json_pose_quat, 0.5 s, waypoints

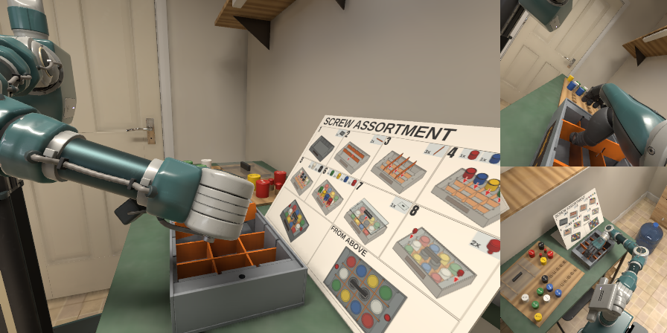R 370 -422 959, 6 61 -79, 6 79 62, 69, tips 15 5 124, 21 88 126, 4 88 126, -13 89 122, -27 90 109. Base. Camera 283 -882 1162, 42 88 -25, 91 -42 3
{"arm": {"position": [0.370, -0.422, 0.959], "rotation": [0.019, 0.041, 0.945, 0.325], "gripper": 0.069, "thumb": [0.015, 0.005, 0.124], "index": [0.021, 0.088, 0.126], "middle": [0.004, 0.088, 0.126], "ring": [-0.013, 0.089, 0.122], "little": [-0.027, 0.090, 0.109]}, "base": [0.000, 0.000, 0.000]}

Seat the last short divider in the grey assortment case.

{"arm": {"position": [0.364, -0.426, 0.947], "rotation": [0.023, 0.050, 0.942, 0.332], "gripper": 0.068, "thumb": [0.015, 0.005, 0.125], "index": [0.021, 0.089, 0.126], "ring": [-0.013, 0.088, 0.122]}, "base": [0.000, 0.000, -0.001]}
